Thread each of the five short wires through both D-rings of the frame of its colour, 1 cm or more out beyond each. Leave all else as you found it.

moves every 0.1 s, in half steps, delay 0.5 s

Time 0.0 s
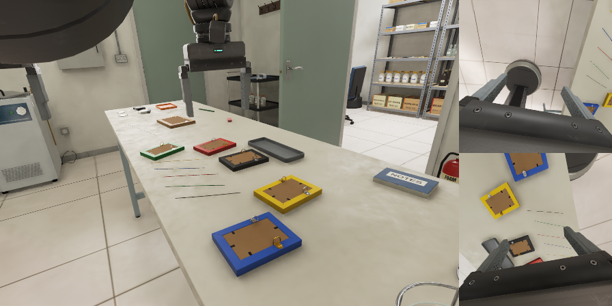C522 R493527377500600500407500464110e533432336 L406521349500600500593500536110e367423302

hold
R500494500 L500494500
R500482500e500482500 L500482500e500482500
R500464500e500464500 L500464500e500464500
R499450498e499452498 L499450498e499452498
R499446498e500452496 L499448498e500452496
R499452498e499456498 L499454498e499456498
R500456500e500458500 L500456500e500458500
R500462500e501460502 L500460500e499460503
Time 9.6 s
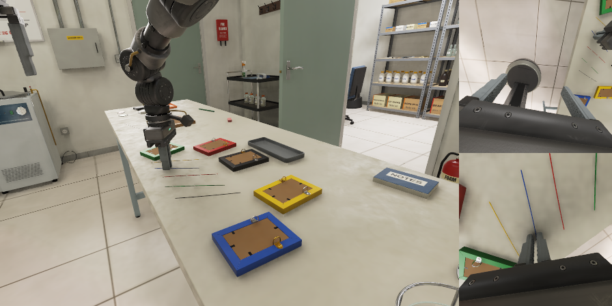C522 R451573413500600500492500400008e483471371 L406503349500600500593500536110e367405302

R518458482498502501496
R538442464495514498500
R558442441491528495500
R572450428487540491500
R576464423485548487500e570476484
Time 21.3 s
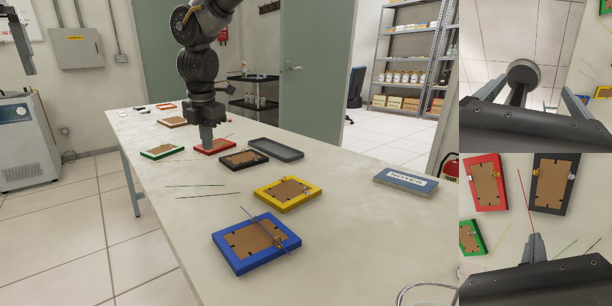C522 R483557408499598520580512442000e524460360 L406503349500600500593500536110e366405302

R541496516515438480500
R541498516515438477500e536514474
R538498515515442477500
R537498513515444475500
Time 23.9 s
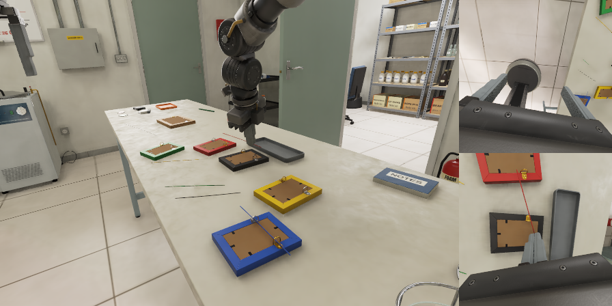C522 R513561422512594531566469569000e535465354 L406503349500600500593500536110e367405302

R486502513
R483500515
R481500516
R479500517
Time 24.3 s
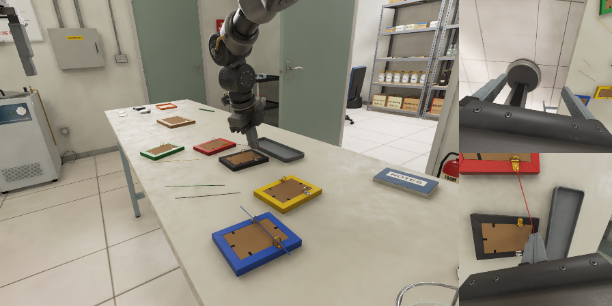C522 R516566426522595521562470573000e522469362 L406503349500600500593500536110e367405302

R482500518
R481502516
R480504514503502501500
R481504511503506501500
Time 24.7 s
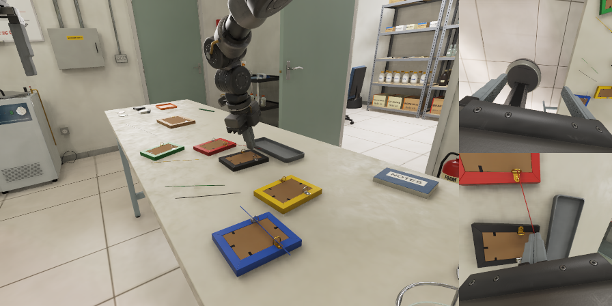C522 R513567429522595521561469573000e516471364 L406503349500600500593500536110e367405302

R484502508501508502500
R483502506501508502500
R486502507503508501500
R486502507503508501500
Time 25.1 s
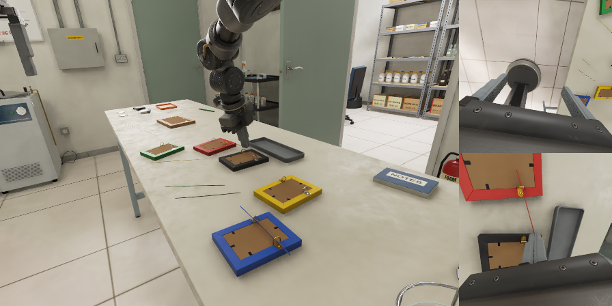C522 R509567433522595522561469573000e511472366 L406503349500600500593500536110e367405302

R487500506501508502500
R489500505501506502500
R491500504503504501500
R493500503503504501500
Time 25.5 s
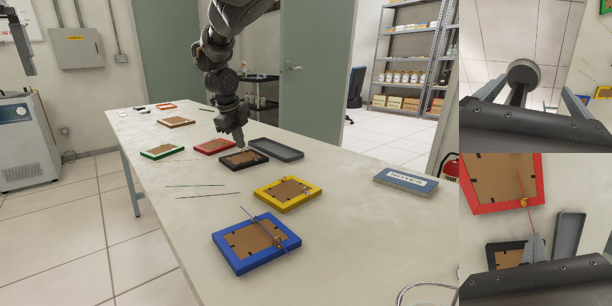C522 R505568435522595521566469569000e506474367 L406503349500600500593500536110e367405302

R495500503
R494500505501502502500
R495500507
R491500509
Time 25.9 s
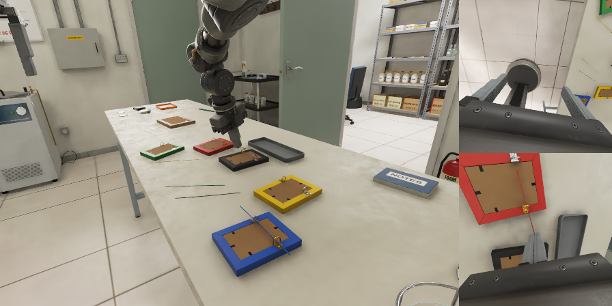C522 R503568436522595521569469565000e502475368 L406503349500600500593500536110e367405302

R489500510
R486502511503502501500
R482504513504504503500
R480504514504504503500
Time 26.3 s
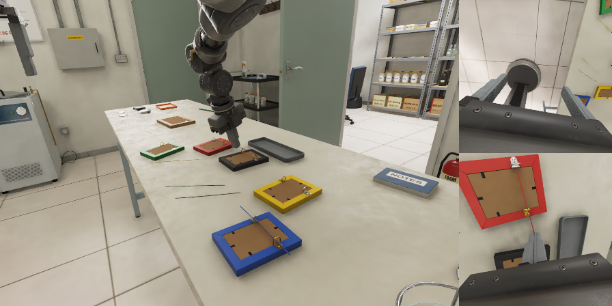C522 R502568437522595522571469563000e501475368 L406503349500600500593500536110e367405302

R483502515503504501500
hold
hold
R500498500
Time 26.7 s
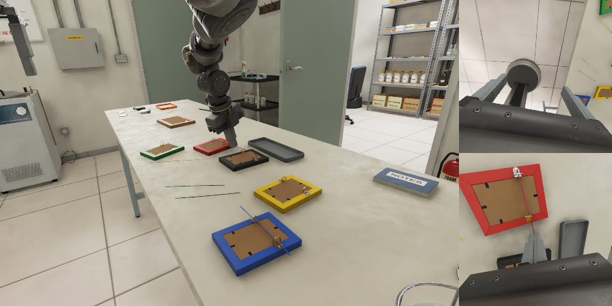C522 R499569439521595523572469562000e497477369 L406503349500600500593500536110e367405302

hold
hold
R500500500500500500513
hold
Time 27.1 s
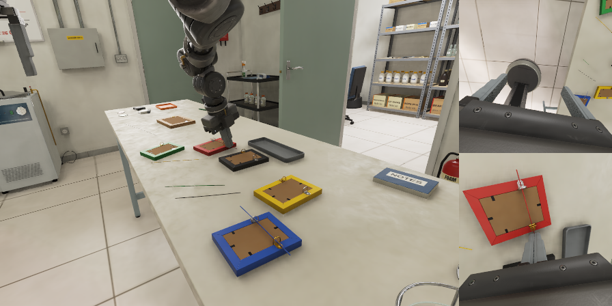C522 R496569442521595523573469560000e492479370 L406503349500600500593500536110e367405302

hold
hold
hold
hold
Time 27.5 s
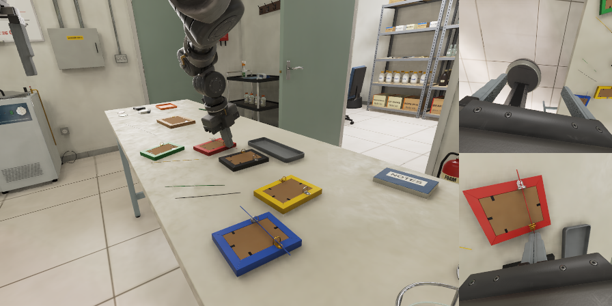C522 R496569442521595524573469560000e492479370 L406503349500600500593500536110e367405302

R498482492
R498462481498500501500
R493444459496496502500
R488442435494490501504
R484450417489480501500
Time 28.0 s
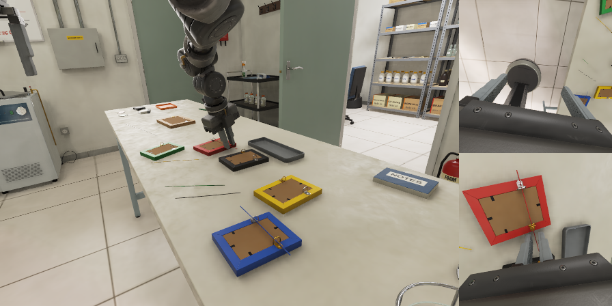C522 R497569442521595524573469560013e492479370 L406503349500600500593500536110e367405302

R480464408486470503506
R477480402481464502500
R475490403479460503504
R474498399480458505500
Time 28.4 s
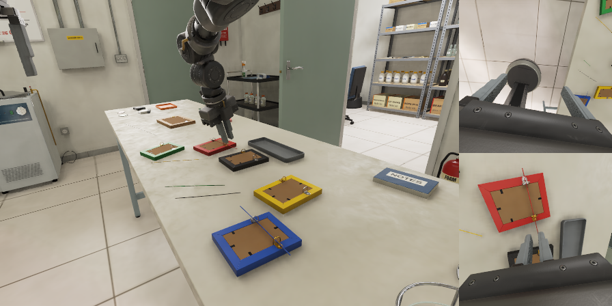C522 R495561436520595523572470562013e500472369 L406503349500600500593500536110e367405302

R476504400479456508503
R475512399479454508500
R476516405482454509503e532498483
R480520417484460508500
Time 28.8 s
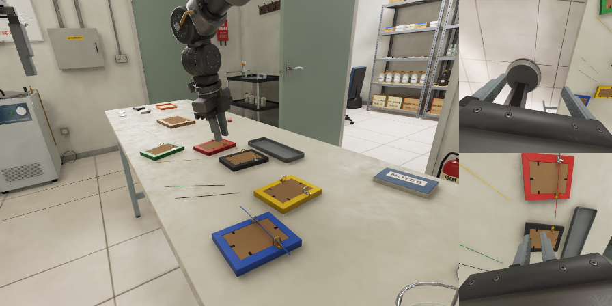C522 R491554417515597517557478579024e516463364 L406503349500600500593500536110e367405302

R483520433486466509500
R486520453490478507500
R494516474495488503500
R497510488496494502500
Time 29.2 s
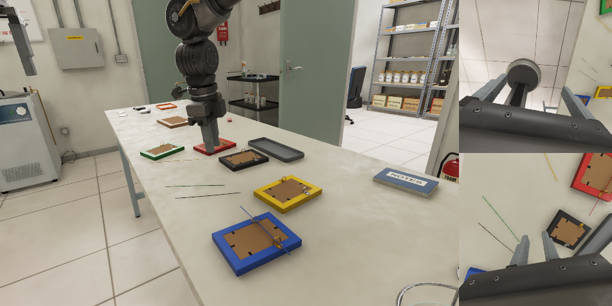C522 R486555396506600508529491595030e526462360 L406503349500600500593500536110e367405302

R497504495
hold
hold
R500500500
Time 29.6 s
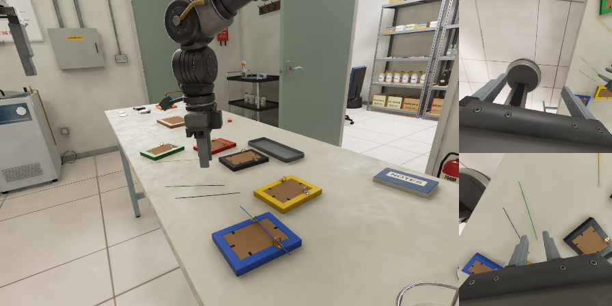C522 R483559384501600501509499600030e530463357 L406503349500600500593500536110e367405302

hold
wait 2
R503522501500500500497
R505544502500500500496
R507554501
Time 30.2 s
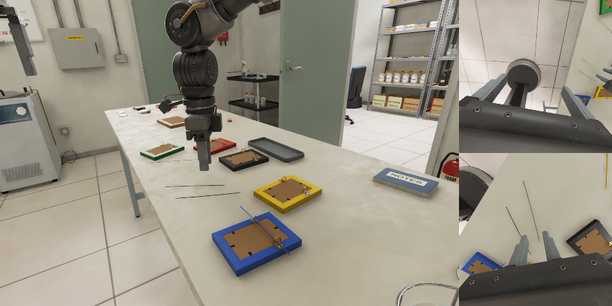C522 R483560383500600500507500600030e530464357 L406503349500600500593500536110e367405302

R505550502502500499497
R503538501
R500524500500500500497
R499510498
R499504498500500500497
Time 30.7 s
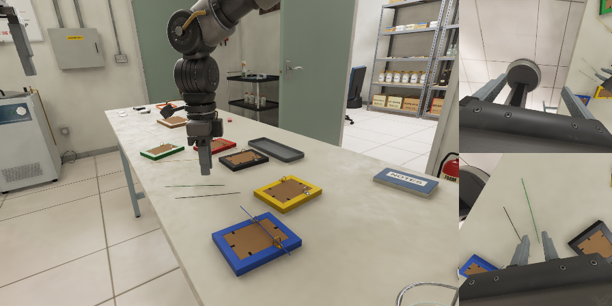C522 R483565383500600499507501600026e529466357 L406503349500600500593500536110e367405302

hold
R500502500500500500497
hold
R500502500500500500497
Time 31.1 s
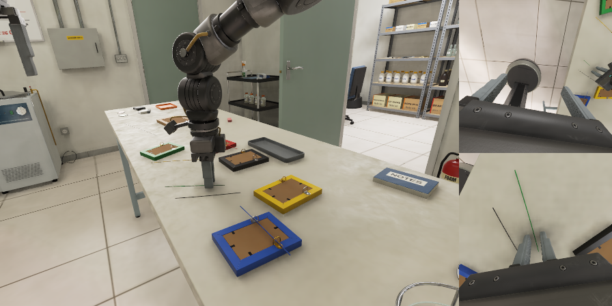C522 R484573384500600500507500600020e528471358 L406503349500600500593500536110e367405302

hold
R501502497500500500497
hold
R502502499500500500497
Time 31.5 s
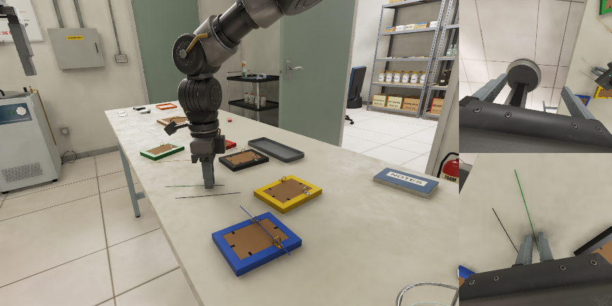C522 R484573384500600500507500600014e528471358 L406503349500600500593500536110e367405302

hold
hold
hold
R500502500500500500507
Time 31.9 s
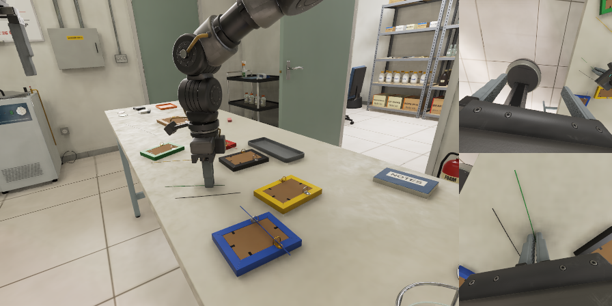C522 R484573384500600500507500600005e528471358 L406503349500600500593500536110e367405302

hold
hold
hold
R500502500500500500497
hold
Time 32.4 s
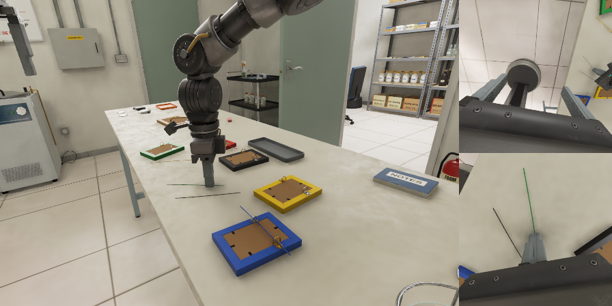C522 R484573383500600500507500600000e528471358 L406503349500600500593500536110e367405302

hold
R501502502
hold
hold
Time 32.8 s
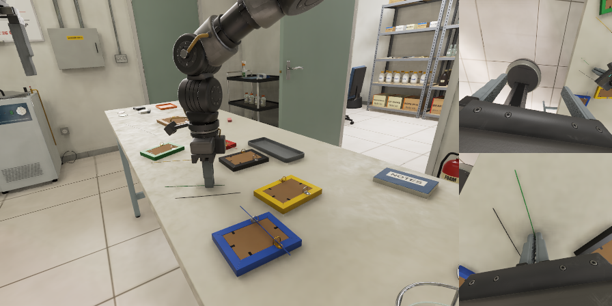C522 R484573383500600500507500600004e528471358 L406503349500600500593500536110e367405302

hold
hold
R501502502500500500510
R501502502500500500507
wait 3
R500502500500500500497
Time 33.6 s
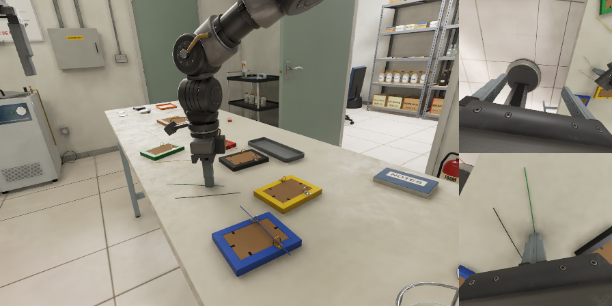C522 R484573383500600500507500600000e528471358 L406503349500600500593500536110e367405302

hold
hold
R498482505
R493460512502502499500
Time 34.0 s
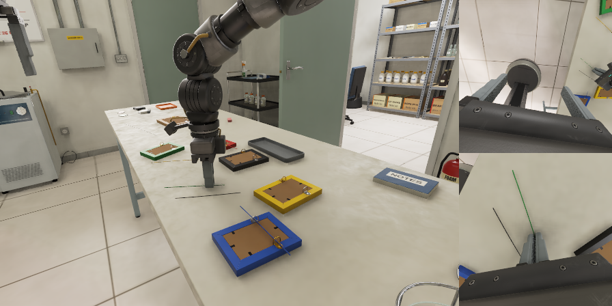C522 R484573383500600500507500600004e528471358 L406503349500600500593500536110e367405302

R481440534509510500500
R470434552519520502500
R461442570529530506500e486472507
R456458579539538508500
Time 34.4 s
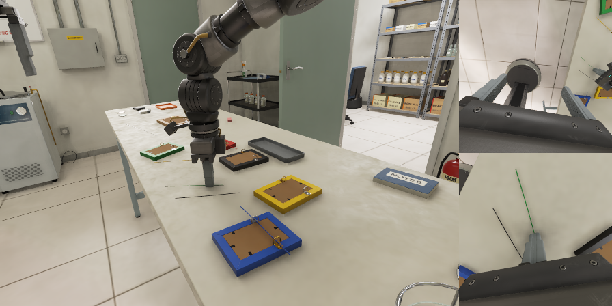C522 R484573383500600500507500600000e528471358 L406503349500600500593500536110e367405302

R455472582544544512500
R458482578544544517500
R464490568539538517500
R471496554532530516500
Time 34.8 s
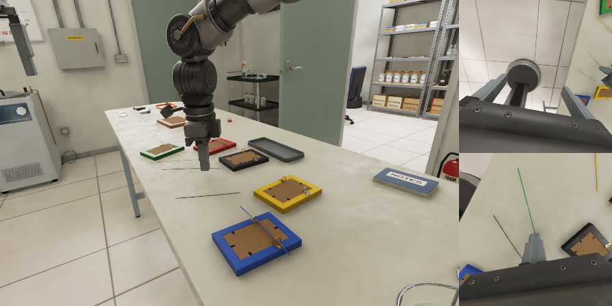C522 R480563390500600507514493599000e528466358 L406503349500600500593500536110e367405302

R479500539524522513500
R487502524515512508500
R494504510508506503500
hold
